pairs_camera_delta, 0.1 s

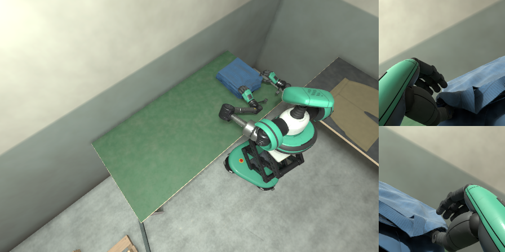R 626 -425 1566, -67 -20 72, -39 -72 -57, 28, tips 15 25 125, 21 68 125, 4 69 125, -12 69 122, -27 71 109. L 452 -306 1522, -30 -48 83, 39 73 56, 31, tips 15 -24 124, 21 -70 125, 4 -70 125, -12 -70 122, -27 -72 110. Base. Camera 1366, -4 -42 -91

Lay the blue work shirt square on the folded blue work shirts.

R: position x=+0 y=-2 z=-3 grip=+9 thumb thumb_x=+0 thumb_y=-4 thumb_z=+0 index index_x=+0 index_y=+4 index_z=+0 middle middle_x=+0 middle_y=+4 middle_z=+0 ring ring_x=+0 ring_y=+4 ring_z=+0 little little_x=+0 little_y=+4 little_z=+0 | L: position x=+0 y=-1 z=-2 grip=+8 thumb thumb_x=+0 thumb_y=+5 thumb_z=+0 index index_x=+0 index_y=-4 index_z=+0 middle middle_x=+0 middle_y=-4 middle_z=+0 ring ring_x=+0 ring_y=-4 ring_z=+0 little little_x=+0 little_y=-4 little_z=+0
